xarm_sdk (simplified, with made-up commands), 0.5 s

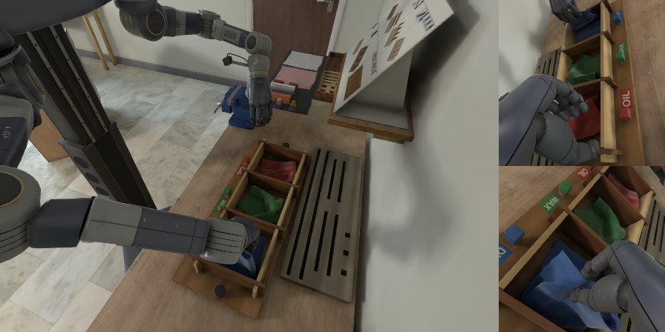R 529 -189 101, 1 -15 -99, -5 99 -15, 0, tips 15 42 126, 24 52 126, 3 49 126, -12 47 122, -28 49 110. L 428 233 199, 0 0 -100, -40 92 0, 40, tips 15 -19 124, 21 -74 125, 4 -75 125, -13 -75 122, -28 -77 109. Base. Camera 654 -435 720, -23 64 -74, 94 35 1
right.set_servo_cartesian([528.8, -189.3, 101.0, -171.6, 0.2, -177.1])
right.set_gripper_position(0)
right.move_thumb(15.4, 41.5, 125.6)
right.move_index(23.8, 52.4, 126.3)
right.move_middle(2.7, 48.7, 126.4)
right.move_ring(-12.4, 47.2, 121.9)
right.move_little(-27.7, 49.0, 109.5)
left.set_servo_cartesian([428.1, 232.8, 199.3, 179.8, 0.0, -156.3])
left.set_gripper_position(353)
left.move_thumb(15.0, -19.4, 124.4)
left.move_index(20.7, -74.0, 125.3)
left.move_middle(3.8, -74.6, 124.8)
left.move_ring(-12.6, -75.5, 122.0)
left.move_little(-28.0, -77.1, 109.3)
base.move(0.0, 0.0, 0.0)

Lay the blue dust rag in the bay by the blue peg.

right.set_servo_cartesian([529.1, -171.0, 92.2, -167.3, 0.2, -177.4])
right.move_thumb(17.4, 65.3, 116.5)
right.move_index(19.6, 36.0, 119.1)
right.move_middle(4.8, 41.7, 122.7)
right.move_little(-27.5, 49.8, 109.5)
left.set_gripper_position(354)
left.move_thumb(15.2, -19.6, 123.9)
left.move_index(20.6, -74.2, 125.3)
left.move_middle(4.1, -74.6, 124.8)
left.move_ring(-12.6, -75.6, 122.0)
left.move_little(-27.9, -77.8, 109.3)
base.move(-0.1, -0.1, 0.0)
